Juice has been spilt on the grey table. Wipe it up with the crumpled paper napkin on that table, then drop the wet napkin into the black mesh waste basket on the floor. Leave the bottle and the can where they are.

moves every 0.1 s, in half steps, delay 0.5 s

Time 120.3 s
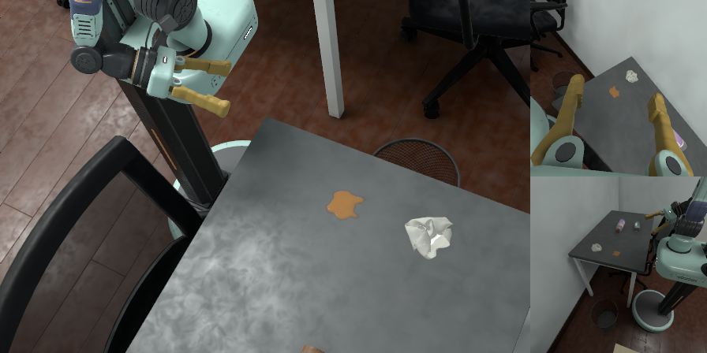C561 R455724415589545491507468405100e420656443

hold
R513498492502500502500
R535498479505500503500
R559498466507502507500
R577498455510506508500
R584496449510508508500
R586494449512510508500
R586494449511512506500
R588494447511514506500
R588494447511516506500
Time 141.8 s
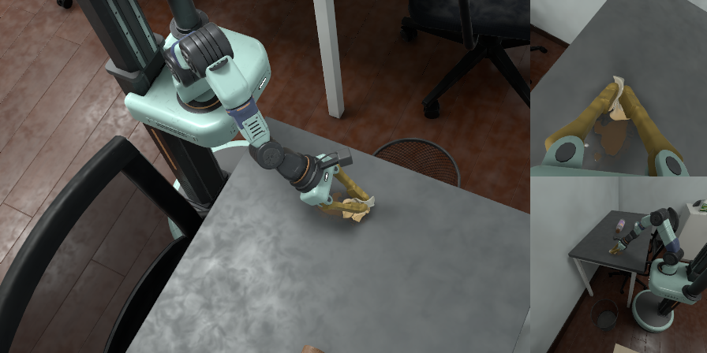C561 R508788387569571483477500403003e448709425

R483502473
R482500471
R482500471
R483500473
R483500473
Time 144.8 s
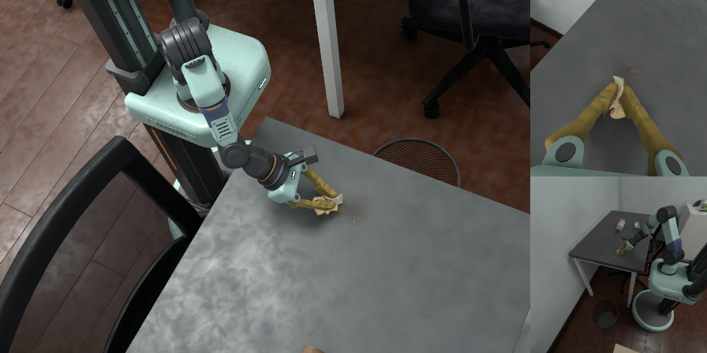C561 R492789388569571484477500403003e441706426

R500500498
hold
R502498500
R514484497
R532472496
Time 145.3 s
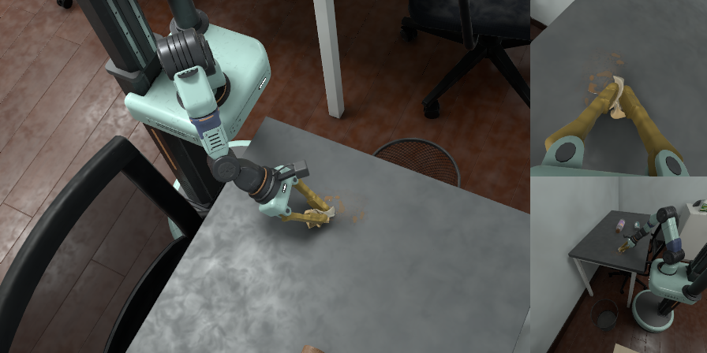C561 R489789382569571484477501403003e438707422

R558476495
R582488493
R594500490
R590508489
R556520494
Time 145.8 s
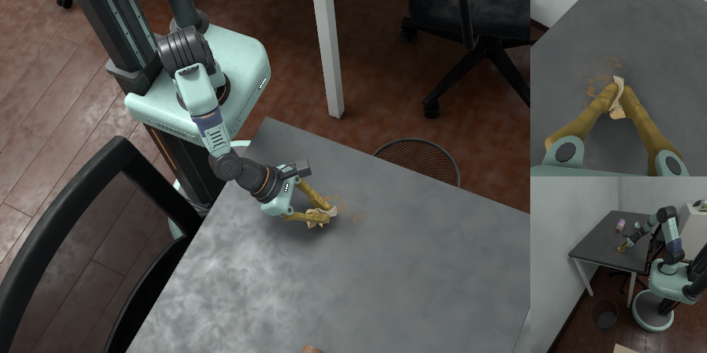C561 R491786381569571484477500403003e439707423

R516528499
R484520501
R468506504
R463500507
R461502507
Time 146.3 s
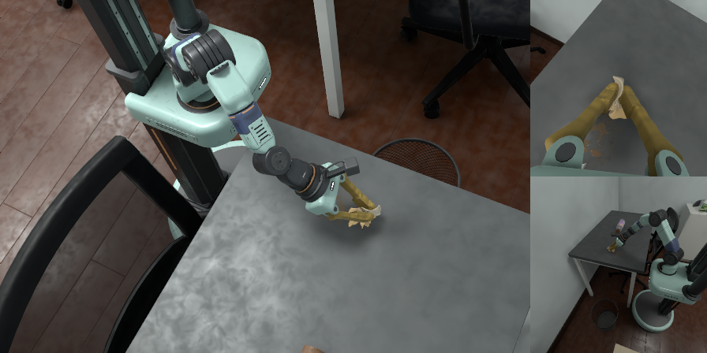C561 R512786379568571484477500403003e449711423

R463502511
R468502514
R471500518
R471500518
R470502516
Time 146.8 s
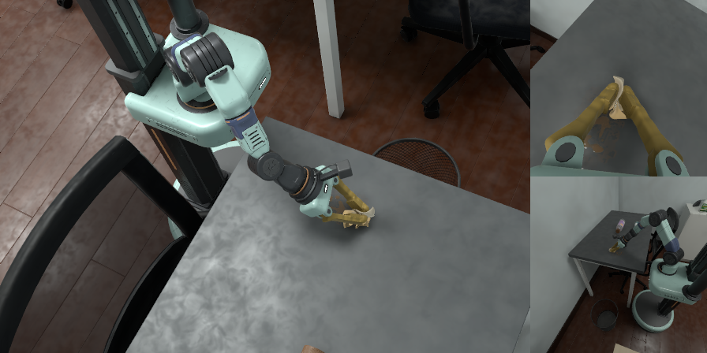C561 R506789381569571484477500403003e448711421

R470502516
R471502518
R471502518
R470502516
R472500515
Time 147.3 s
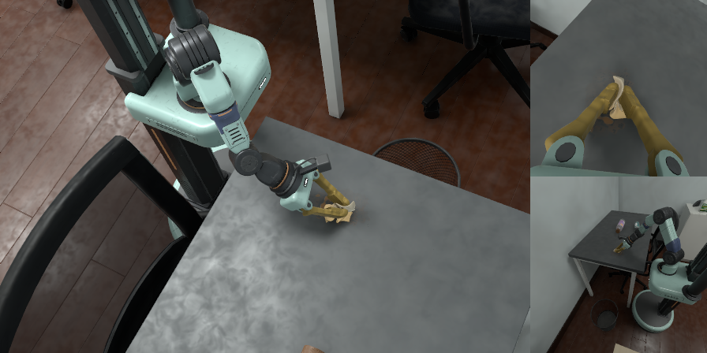C561 R498789384569571484477500403003e443708423

R483500509
R494502503
hold
hold
R510486498
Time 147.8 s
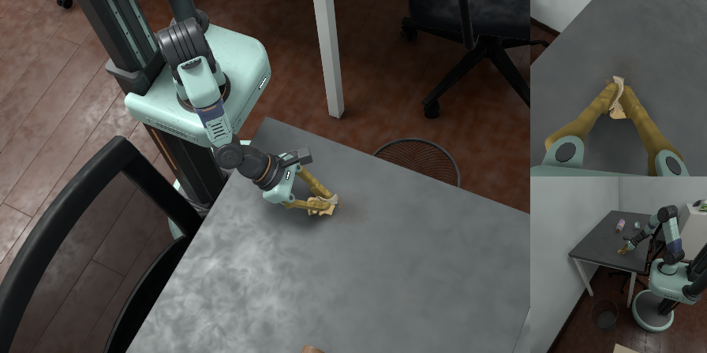C561 R490789389569571484477500403003e439705426

R522472496
R541474492
R557484489
R564498486
R561506487
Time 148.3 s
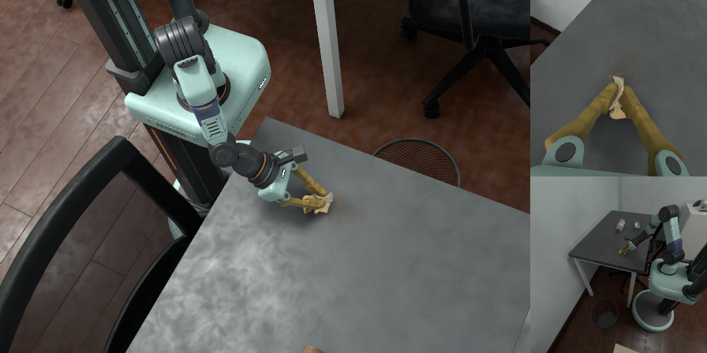C561 R488788390569571484477500403003e438705426

R537520493
R512528498
R493520503
R483506509
R480500514
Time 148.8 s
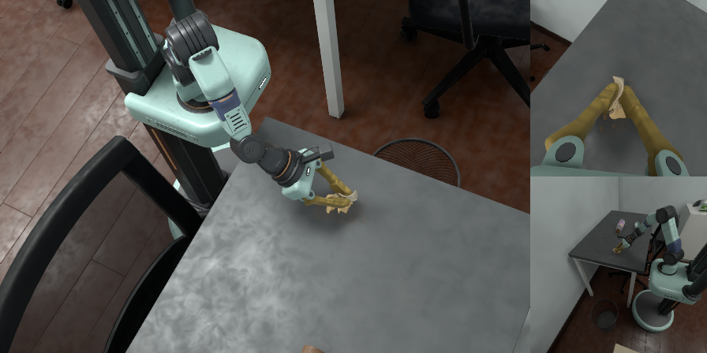C561 R502785387568571484477500403003e443705428

R480500514
R480502514
R480502512
R476500511
R469500508
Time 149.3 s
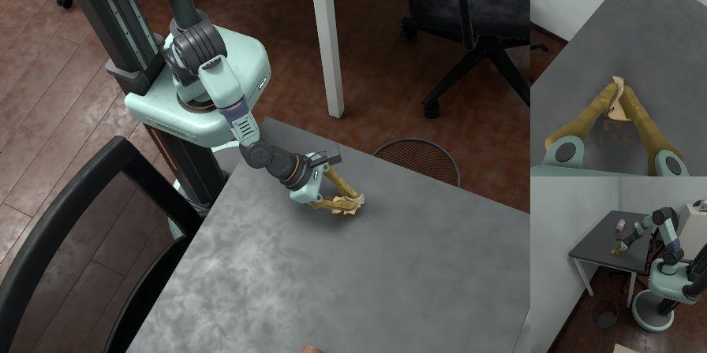C561 R503789388569571484477500403003e446708425

R467502506
R467502506
R467502506
R467498506
R465484507
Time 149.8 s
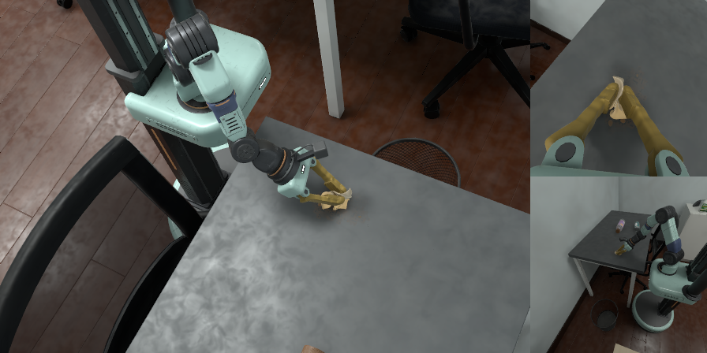C561 R496789391569571484477500403003e443706427

R465472507
R477478506
R493492503
hold
hold
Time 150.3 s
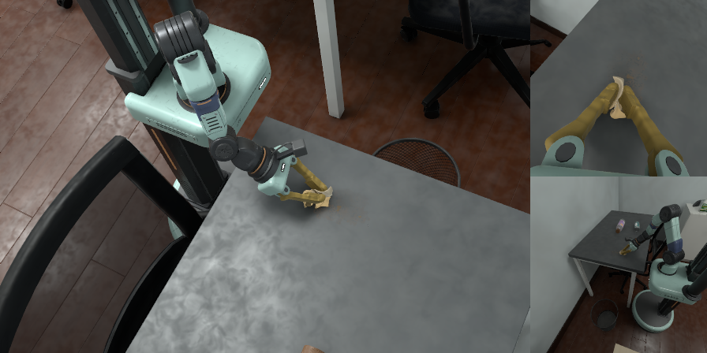C561 R487788393569571484477500403003e438704428

hold
R511486494
R526476487
R549484479
R569500469
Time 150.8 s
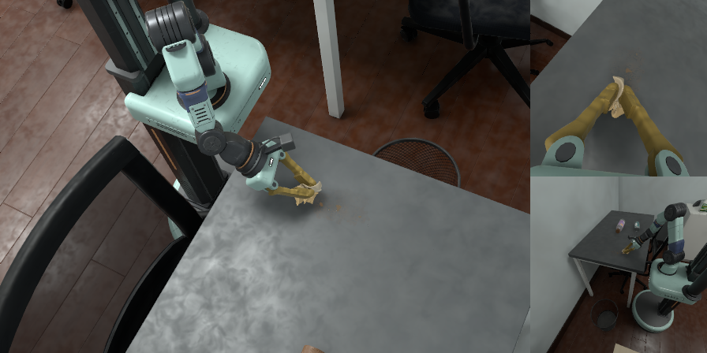C561 R483784394569571484477500403003e435701432

R579516465
R573524466
R545530479
R513530493
R486520503
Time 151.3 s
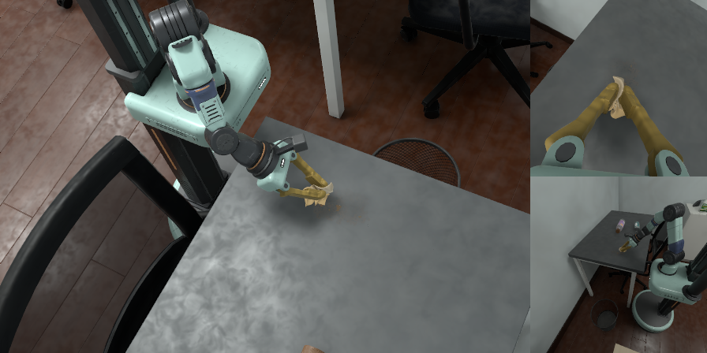C561 R491781390568571484477500403003e437701432

R472506505
R469500508
R467500508
R467502508
R467502508
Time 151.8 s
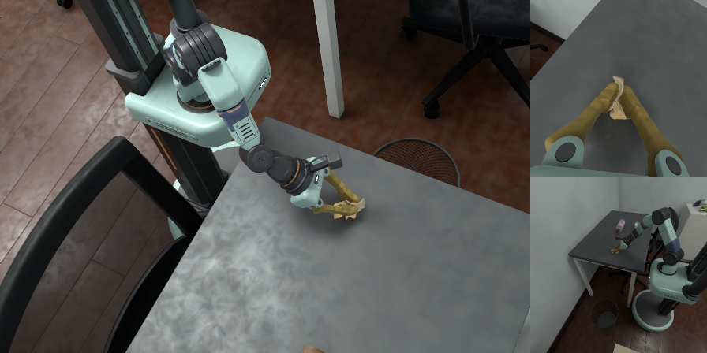C561 R503788385569571484477500403003e446708424

R469502510
R469500508
R469500508
R467498508
R463484509
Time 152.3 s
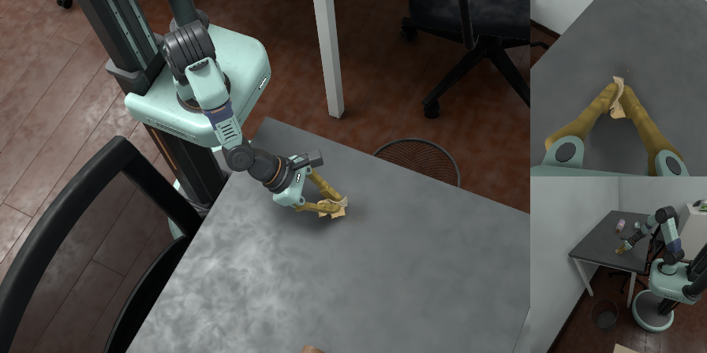C561 R494789387569571484477500403003e442707425

R463472509
R477478506
hold
hold
hold
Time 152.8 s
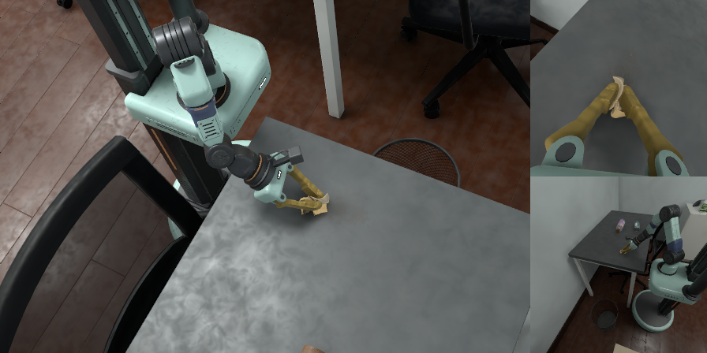C561 R485788389569571484477500403003e437705426

hold
R517480517
R538460538500498500500
R554460559500494500500
R567474573500488502500
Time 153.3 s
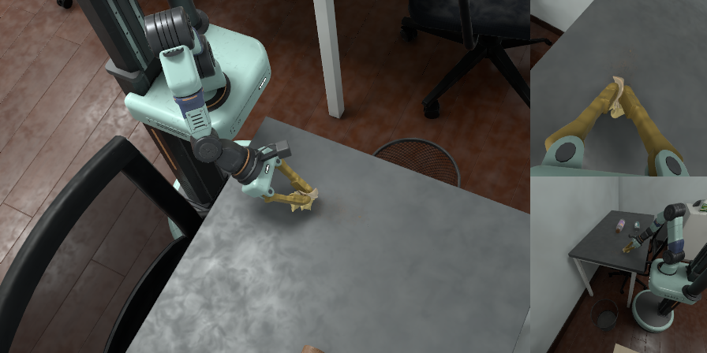C561 R481784390569571484477500403003e434702430

R574488578500486502500
R576496579502484502500
R574500582502482502500
R574502582502482500500
R574504582502482500500
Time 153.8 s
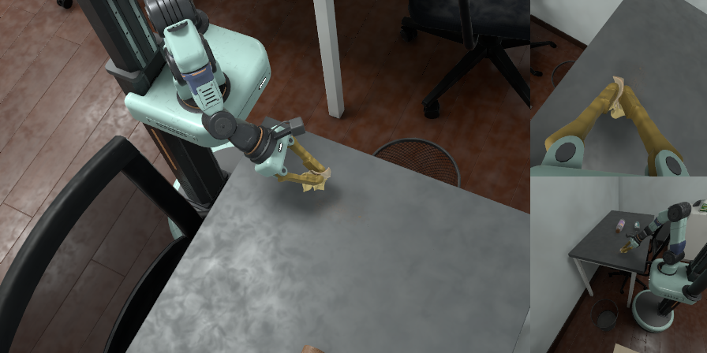C561 R490778400568571485479500402003e435699439

R576508581500482502500
R574518580500482502500
R572530578502482502500
R567546573502482502500
R561560566500482500500
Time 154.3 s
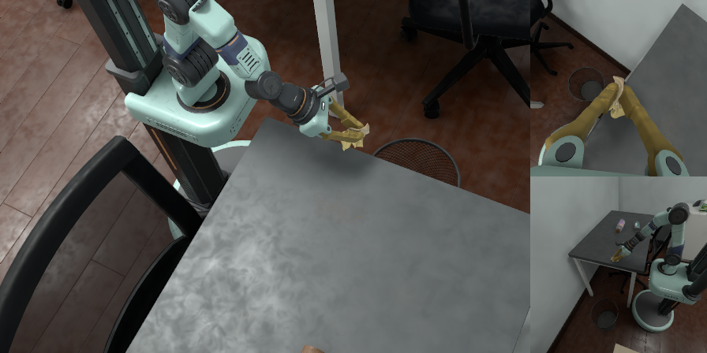C561 R510777421568573496494500400003e440698445

R554574557500484500500
R546584548500484500500
R538592540500486500500
R530600531500488502500
R521604525500488502500
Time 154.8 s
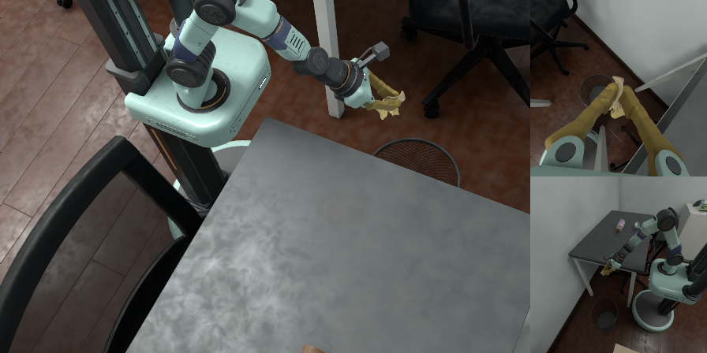C561 R529786442566575506509500400003e454703447

R516606519500490500500
R513608514500492500500
R510608510500492500500
R505604507500492500500
R503596506500494500500
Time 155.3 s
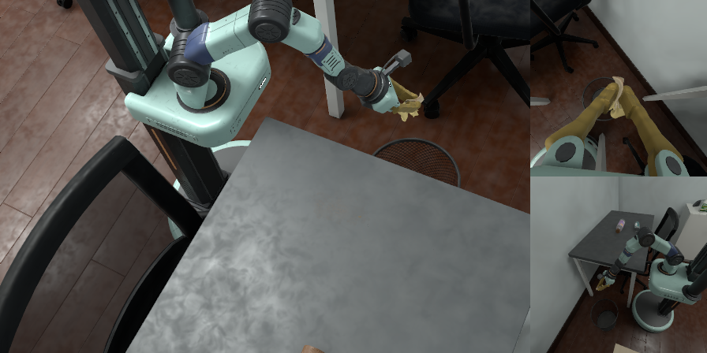C561 R540810453563576514522500402003e473720448

R503578504500496502500
R503560504500496502500
R500534500
hold
hold
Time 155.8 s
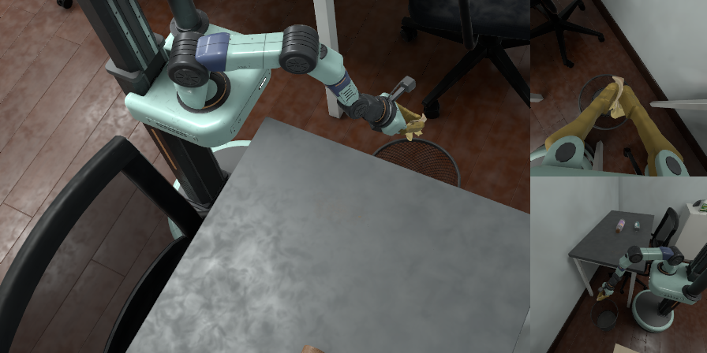C561 R543838457562576519530500404003e483745448

hold
hold
hold
hold
hold
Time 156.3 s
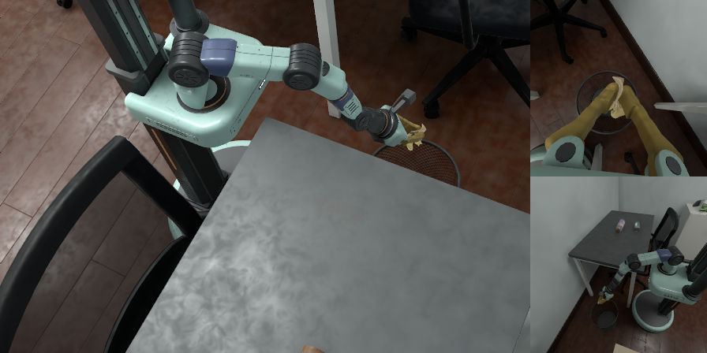C561 R543848458561577521532501405003e483758448

hold
hold
hold
hold
hold
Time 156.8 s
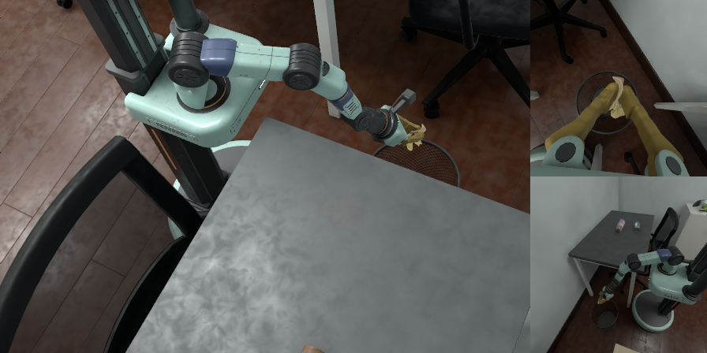C561 R543848458561577521532501405003e483758448

hold
hold
hold
hold
R500500500500500500540
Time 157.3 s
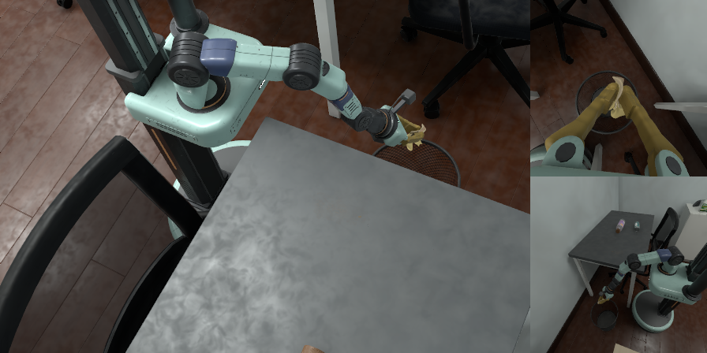C561 R543848458561577521532501405003e483758448

R500500500500500500540
R500500500500500500540
R500500500500500500540
R500500500500500500540
R500500500500500500540
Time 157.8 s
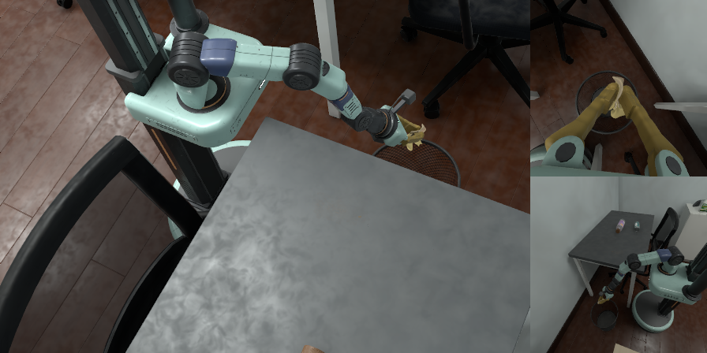C561 R543848458561577521532501405003e483758448

R500500500500500500540
R500500500500500500537
hold
hold
hold
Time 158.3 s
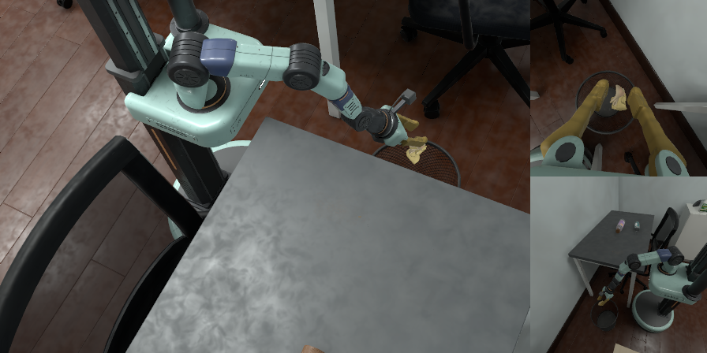C561 R543848458561577521532501405043e483758448

hold
R500490500
R500476500
R500458500
R500444500
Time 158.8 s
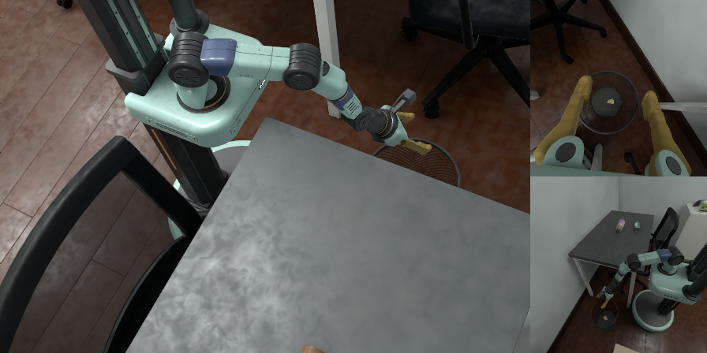C561 R543848458561577521532501405080e483758448

R500438500
R500442500
R500452500
R500466500
R500478500
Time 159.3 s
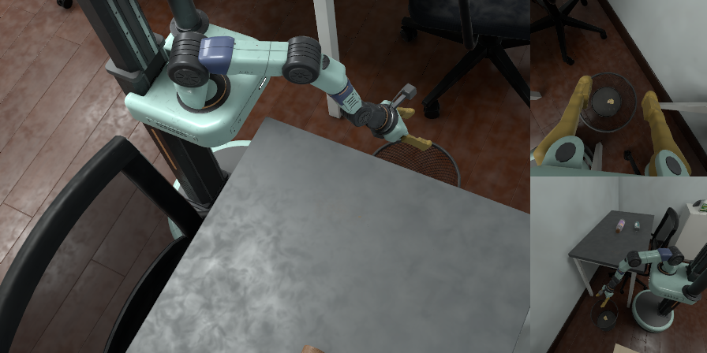C561 R543842458561577521531501405080e483753448

hold
hold
hold
hold
hold
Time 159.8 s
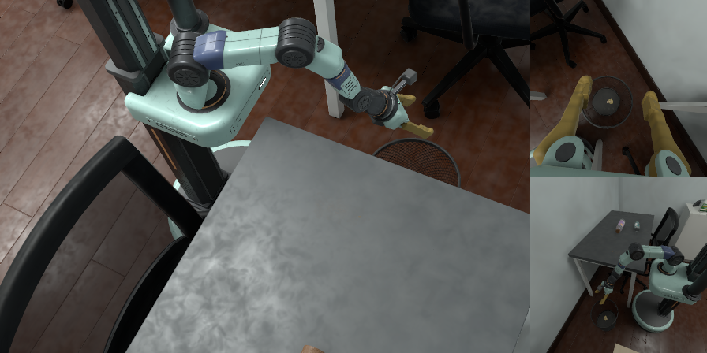C561 R543829458561577521531501405080e482740448

hold
hold
hold
hold
hold
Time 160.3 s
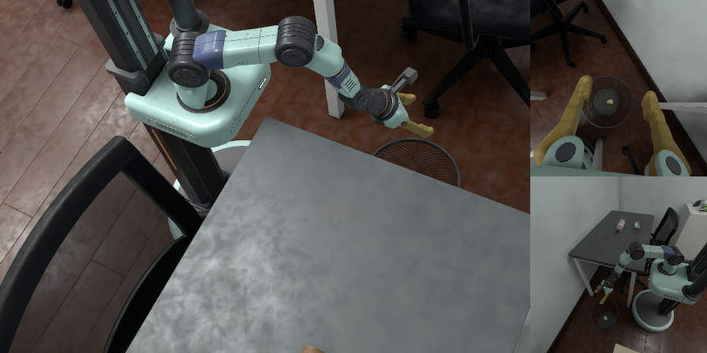C561 R543828458561577521531501405080e482739448

hold
hold
hold
hold
hold
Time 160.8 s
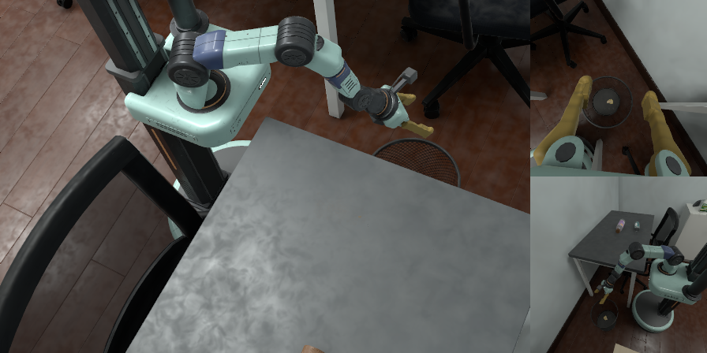C561 R543828458561577521531501405080e482739448

hold
hold
hold
hold
hold
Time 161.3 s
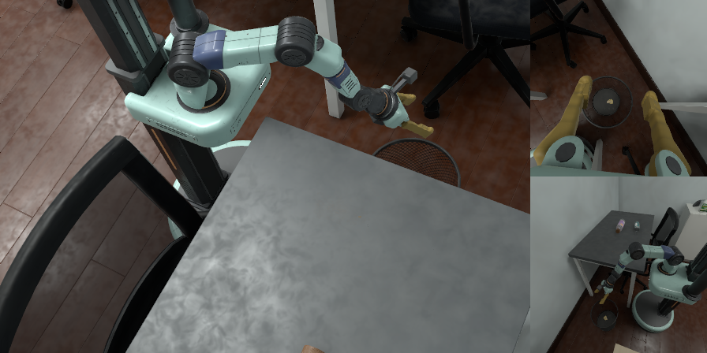C561 R543828458561577521531501405080e482739448

done
